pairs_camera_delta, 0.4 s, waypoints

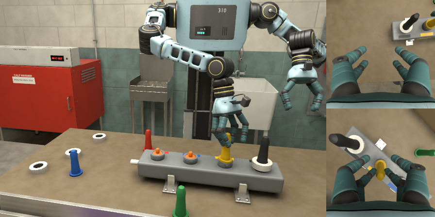R 205 96 738, 16 99 3, -87 15 -48, 44, tips 19 -30 131, 19 30 131, -19 16 133, -19 -17 133. L 447 -7 790, -7 99 -11, -95 -4 29, 60, tips 19 38 131, 19 -38 131, -19 -38 131, -19 38 131. Base. Camera 493, 0 -95 -32

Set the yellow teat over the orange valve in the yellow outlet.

R: position x=-1 y=-21 z=-8 rotation rx=+0.0 ry=-0.3 rz=+0.2 grip=+7 thumb thumb_x=+0 thumb_y=-3 thumb_z=+0 index index_x=+0 index_y=+2 index_z=+0 middle middle_x=+0 middle_y=+17 middle_z=-2 ring ring_x=+0 ring_y=-16 ring_z=-2 | L: position x=+0 y=+0 z=+0 rotation rx=+0.0 ry=+0.0 rz=-0.1 grip=-1 thumb thumb_x=+0 thumb_y=+0 thumb_z=+0 index index_x=+0 index_y=+0 index_z=+0 middle middle_x=+0 middle_y=-1 middle_z=+0 ring ring_x=+0 ring_y=+1 ring_z=+0 | base forward=+0 left=+0 turn_left=+0.0
